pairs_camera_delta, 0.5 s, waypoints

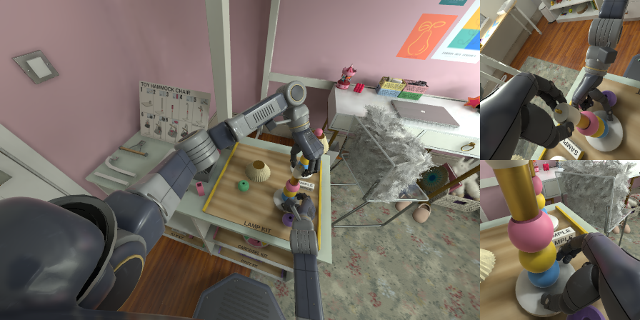R 211 169 697, -28 1 96, 87 -42 26, 58, tips 18 10 124, 24 81 125, 7 84 125, -10 41 61, -21 40 56. L 201 27 573, 0 67 75, -63 -58 51, 26, tips 18 -28 124, 23 -70 125, 5 -66 124, -10 -42 56, -22 -42 51. Base. Camera 678, 1 -66 -75

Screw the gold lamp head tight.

R: position x=+0 y=+0 z=-1 rotation rx=+0.1 ry=+0.1 rz=+0.0 grip=-4 thumb thumb_x=-3 thumb_y=+4 thumb_z=+0 index index_x=+0 index_y=+1 index_z=+0 middle middle_x=+0 middle_y=-2 middle_z=+0 ring ring_x=+0 ring_y=+0 ring_z=+0 little little_x=+0 little_y=+0 little_z=+0 | L: position x=+0 y=+1 z=+0 rotation rx=+0.0 ry=+0.2 rz=+0.4 grip=-16 thumb thumb_x=-8 thumb_y=-21 thumb_z=-8 index index_x=-1 index_y=+13 index_z=-3 middle middle_x=+1 middle_y=+9 middle_z=-3 ring ring_x=+0 ring_y=+0 ring_z=+0 little little_x=+0 little_y=+0 little_z=+0 | base forward=+0 left=+0 turn_left=+0.0
